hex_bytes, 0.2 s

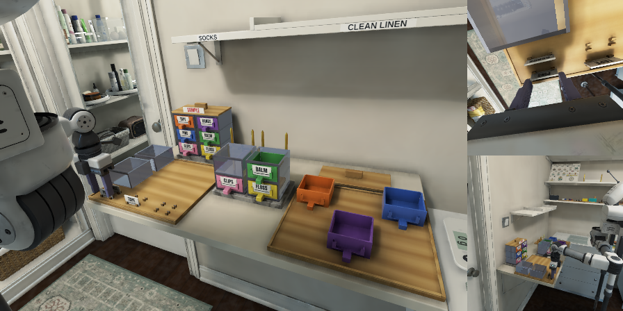R -434 415 714, 0 100 0, 89 0 -45, 53. Base. Camera 456, -3 42 91, 100 8 0

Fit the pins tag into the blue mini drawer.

80681A76B8008008008FC800800800
